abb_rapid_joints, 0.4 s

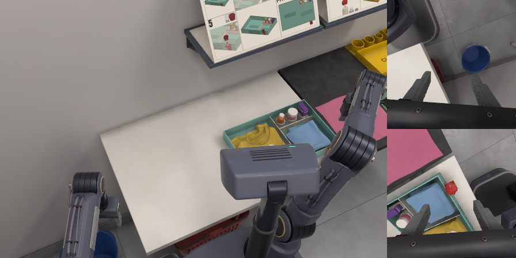R joints 4 0 -48 82 -8 83 -118, 262 -547 185, 4 6 -100, -91 41 -1, 74. L joints -72 -29 -51 112 -40 96 0, 292 318 173, 0 0 -100, 43 90 0, 70. Torso joints 406. Base. Camera -293 269 1274, 57 -24 -79, -42 -91 -2
T_ROB_R: MoveAbsJ [3.7,0.4,-48.4,82.5,-8.2,82.7,-118.2], vmax, fine, tool0;
T_ROB_R: g_MoveTo 74.5;
T_ROB_L: MoveAbsJ [-72.1,-29.0,-51.2,111.6,-40.4,96.1,-0.3], vmax, fine, tool0;
T_ROB_L: g_MoveTo 70.1;
Set_torso [406.1];
Set_base [0.0,0.0,0.0];

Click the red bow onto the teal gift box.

T_ROB_R: MoveAbsJ [5.4,1.5,-49.2,72.0,-3.5,93.4,-116.6], vmax, fine, tool0;
T_ROB_R: g_MoveTo 83.2;
Set_base [0.0,0.2,0.0];
